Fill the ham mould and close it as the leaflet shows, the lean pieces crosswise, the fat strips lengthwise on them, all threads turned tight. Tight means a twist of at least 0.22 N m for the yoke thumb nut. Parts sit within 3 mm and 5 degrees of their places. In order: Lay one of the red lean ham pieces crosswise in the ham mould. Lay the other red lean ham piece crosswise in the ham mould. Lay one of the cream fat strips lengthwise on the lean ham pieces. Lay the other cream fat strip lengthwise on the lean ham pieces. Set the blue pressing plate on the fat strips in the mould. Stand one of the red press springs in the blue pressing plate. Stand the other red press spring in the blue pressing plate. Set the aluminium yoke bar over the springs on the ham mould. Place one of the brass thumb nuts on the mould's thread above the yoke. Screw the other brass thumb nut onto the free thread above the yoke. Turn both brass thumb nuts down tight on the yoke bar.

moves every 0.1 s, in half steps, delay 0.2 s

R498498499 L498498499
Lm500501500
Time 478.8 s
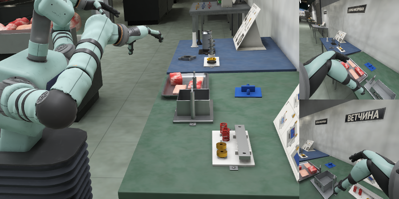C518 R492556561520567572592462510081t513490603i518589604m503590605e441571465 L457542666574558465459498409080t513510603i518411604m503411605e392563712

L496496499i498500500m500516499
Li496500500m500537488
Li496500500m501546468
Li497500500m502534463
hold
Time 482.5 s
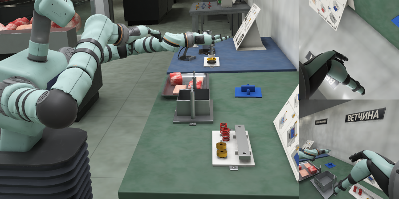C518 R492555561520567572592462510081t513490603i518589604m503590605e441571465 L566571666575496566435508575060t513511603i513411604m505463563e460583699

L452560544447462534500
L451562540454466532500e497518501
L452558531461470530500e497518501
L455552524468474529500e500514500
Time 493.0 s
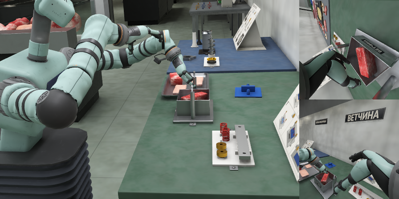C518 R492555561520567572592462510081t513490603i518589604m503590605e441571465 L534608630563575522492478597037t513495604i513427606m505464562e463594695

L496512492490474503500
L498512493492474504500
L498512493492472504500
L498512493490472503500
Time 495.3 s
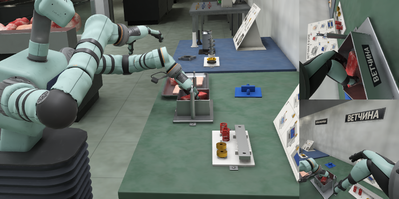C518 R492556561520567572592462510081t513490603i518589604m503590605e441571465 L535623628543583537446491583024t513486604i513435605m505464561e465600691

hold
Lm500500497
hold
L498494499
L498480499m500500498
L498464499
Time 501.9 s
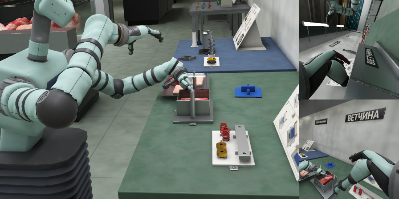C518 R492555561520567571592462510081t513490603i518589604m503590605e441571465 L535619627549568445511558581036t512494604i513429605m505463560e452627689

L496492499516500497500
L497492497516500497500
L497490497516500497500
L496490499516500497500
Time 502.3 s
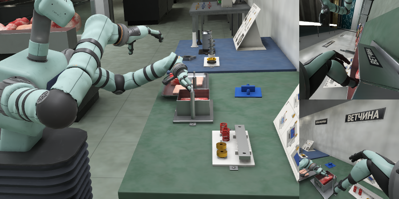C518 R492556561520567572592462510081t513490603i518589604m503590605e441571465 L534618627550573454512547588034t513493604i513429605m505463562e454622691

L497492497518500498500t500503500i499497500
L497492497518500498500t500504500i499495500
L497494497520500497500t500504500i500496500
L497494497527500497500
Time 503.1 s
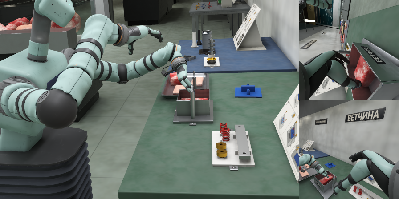C518 R492555561520567571592462510081t513490603i518589604m503590605e441571465 L534617626554582481513514598041t513497604i513424605m505463562e459611693

L496496494534500495500
L496496494534500495500
L496494492532500495500
L498494495530500494500
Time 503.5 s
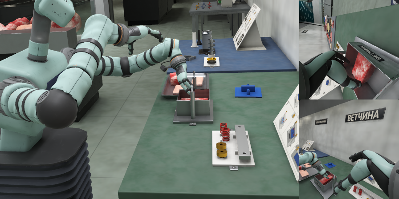C518 R492556561520567571592462510081t513490603i518589604m503590605e441571465 L534617626557582503513488598041t513497604i513424605m505463562e463603692

L497496497527500495500
L497496497520500499500
L497496497513500499500
hold
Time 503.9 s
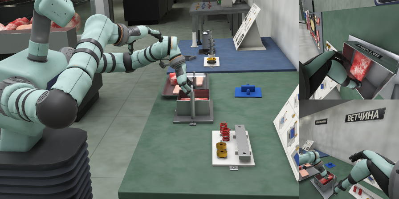C518 R492555561520567572592462510081t513490603i518589604m503590605e441571465 L534617625560578520513466593041t513497604i513424605m505463562e468597689

hold
hold
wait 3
L500504496504504495500
L499512491505506491500
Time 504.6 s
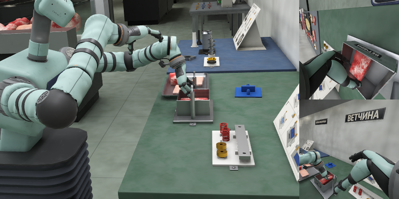C518 R492555561520567572592462510081t513490603i518589604m503590605e441571465 L534616625560577523513462592041t513497604i513424605m505463562e469596688

L498520493505504491500
L499524497505502493500
L500516506
L500506517
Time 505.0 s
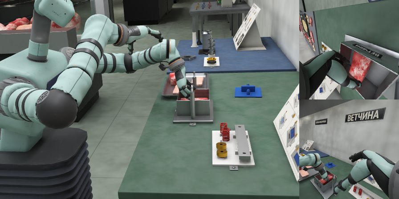C518 R492555561520567572592462510081t513490603i518589604m503590605e441571465 L534620624564573524513459590041t513497604i513424605m505463562e469598688

L500500523
L501498526
L502498524i500502500
L501498522
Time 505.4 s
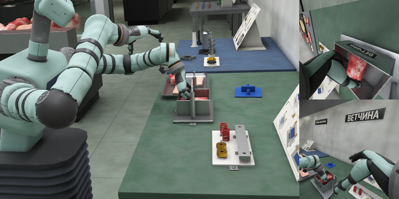C518 R492555561520567572592462510081t513490603i518589604m503590605e441571465 L535622627565572524513458590042t513497604i513422605m505463562e467600690

L500496517i500503500
L500496513
hold
hold
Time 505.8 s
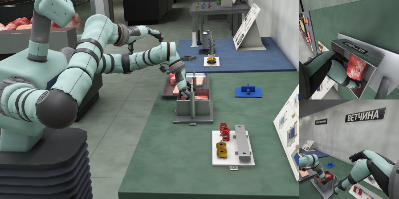C518 R492556561520567572592462510081t513490603i518589604m503590605e441571465 L535622631565572524513458590042t513498604i512423605m505463562e465599692

L498494499i501502501
L498492499
L496492499
hold
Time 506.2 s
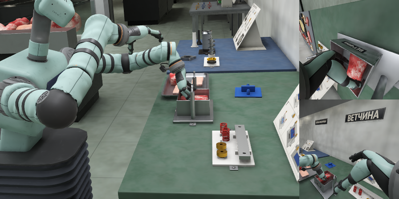C518 R492555561520567572592462510081t513490603i518589604m503590605e441571465 L535622632565572525513458590041t513498604i513424605m505463562e465599692

L498496499
hold
Li499501500
hold
Li499500499
hold
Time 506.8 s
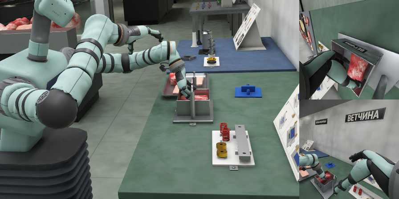C518 R492555561520567572592462510081t513490603i518589604m503590605e441571465 L535621632565572525513457590041t513498604i513425606m505463562e465599692

Li500499500
L499498504
L498498506
L499494504
L497492501
L498492499i501501500
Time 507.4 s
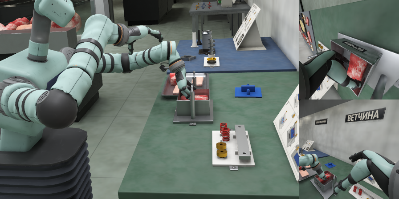C518 R492555561520567572592462510081t513490603i518589604m503590605e441571465 L535622632565572524513458590041t513498604i512423605m505463562e465599693

hold
hold
hold
hold
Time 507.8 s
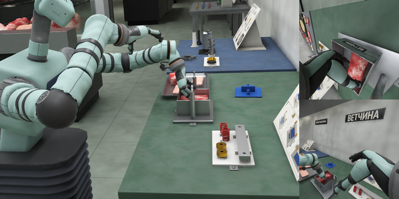C518 R492555561520567572592462510081t513490603i518589604m503590605e441571465 L535621632565572525513457590041t513498604i513424605m505463562e465598692

L498500499
L498504499
L497502501
L497500503
hold
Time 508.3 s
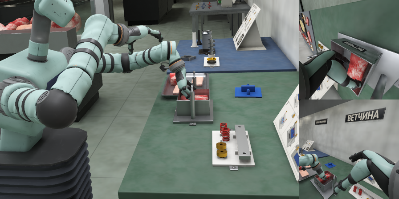C518 R492555561520567572592462510081t513490603i518589604m503590605e441571465 L535622632565572524513458590041t513498604i513424605m505463562e465599692

L499496502
L497494501i499500500
L498492499
L498492499
hold
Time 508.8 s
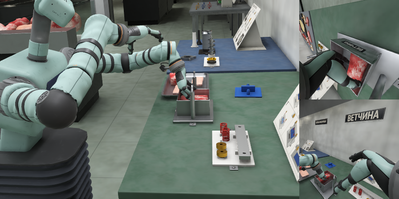C518 R492555561520567572592462510081t513490603i518589604m503590605e441571465 L535622633565572524513458590041t513497604i513424605m505463562e464599693

hold
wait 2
L498478499
L497458501t500503500i500497500
L491442507499496497500t500504500
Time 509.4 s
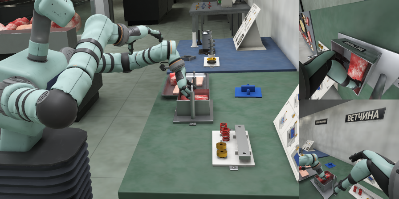C518 R492555561520567572592462510081t513490603i518589604m503590605e441571465 L535621633565572525513457590041t513497604i512424605m505463562e465598693

L485438518497490497500e497474509
L470460542495480496500
L456490562494470493500
L452502572495466492500
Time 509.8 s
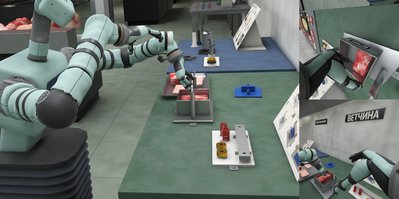C518 R492556561520567572592462510081t513490603i518589604m503590605e441571465 L534612634565571526510458590045t513500604i512421605m505463562e464592694

L452504572495466492500
L455504571494464493500
L459504570494464493500
L463504572494464493500e427448531
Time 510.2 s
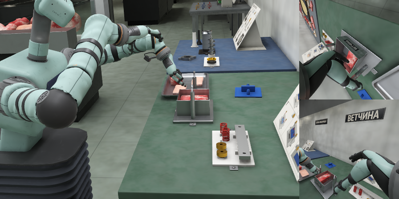C518 R492555561520567572592462510081t513490603i518589604m503590605e441571465 L524610650562569538484463592047t513501604i512421605m505463562e449587707

L465504570494464493500e431444519
L471506566495466492500e446482514
L476508566494466493500e458540514
L483504570494464493500
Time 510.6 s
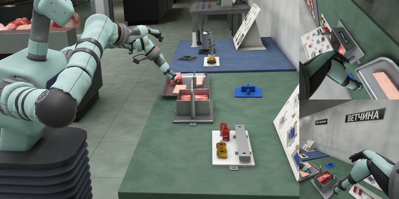C518 R492555561520567572592462510081t513490603i518589604m503590605e441571465 L516611666553568551457469585047t513501604i512421605m505463562e431574714

L484504571495464492500
L488504568495464492500
L492504567495464492500
L499504566496464492500
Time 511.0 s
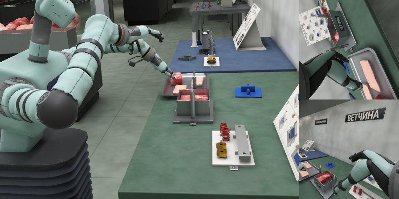C518 R492556561520567572592462510081t513490603i518589604m503590605e441571465 L512613679544568559438476574047t513501604i512421605m505463562e422585717

L506504564496464492500
L511504564495464492500
L515504563495464492500
L519504563495464492500
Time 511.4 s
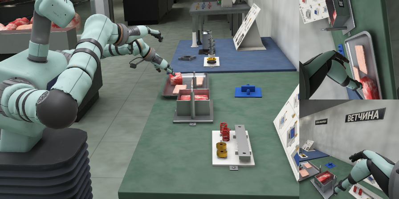C518 R492555561520567571592462510081t513490603i518589604m503590605e441571465 L511614695531568566418484555047t513501604i512421605m505463562e419590718

L522502561495466492500
L526502561495466492500
L529502560495466492500e533494493
L527502555495468492500e538502490
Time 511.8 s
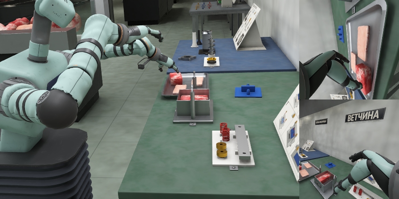C518 R492555561520567571592462510081t513490603i518589604m503590605e441571465 L516616711515571569404492528047t513501604i512421605m505463562e421590718

L521500546496472494500
L515500533498480495500
L509498521500488496500
L504498508
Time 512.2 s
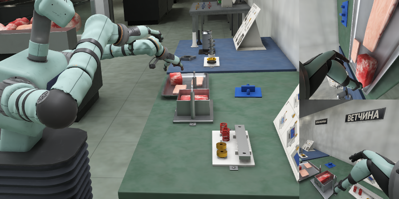C518 R492556561520567571592462510081t513490603i518589604m503590605e441571465 L522617724501574568400498504047t513501604i512421605m505463562e427589716

hold
L496496499500500500500
hold
hold
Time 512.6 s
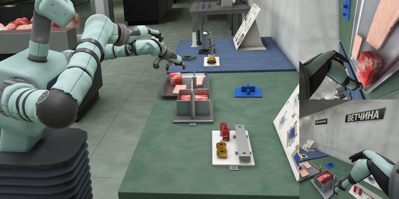C518 R492555561520567571592462510081t513490603i518589604m503590605e441571465 L523618727499574567400500499047t513501604i512421605m505463562e429590716

L497510503
L495526507498500499500
L495532509
L494530511
L497526509
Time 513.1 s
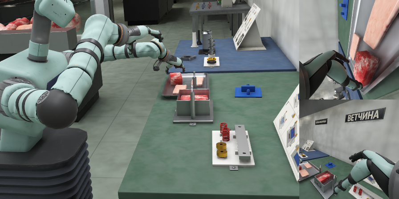C518 R492556561520567571592462510081t513490603i518589604m503590605e441571465 L523621727499574567400500498047t513501604i512421605m505463562e429592716

L497520508
L497508503
hold
hold
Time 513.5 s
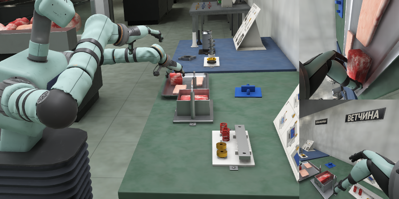C518 R492555561520567571592462510081t513490603i518589604m503590605e441571465 L523628730499575567400500498047t513501604i512421605m505463562e428595716

Lt500494500i501505500
Lt500489500i501511500
Lt500488500i500511500
Lt500501500i500501500
L496496499t500498500i500503500m500500499
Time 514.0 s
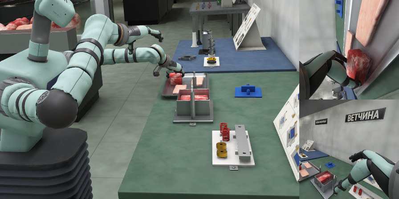C518 R492555561520567571592462510081t513490603i518589604m503590605e441571465 L523628730499575567400500499039t513496605i513425605m505463562e427595716

Lt501493500i501507500m500500497
Lt501491500i501510500
Lt501490500i501512500m500500497
Lt500489499i500512499m500500497
hold
Lm500500497
L498488499
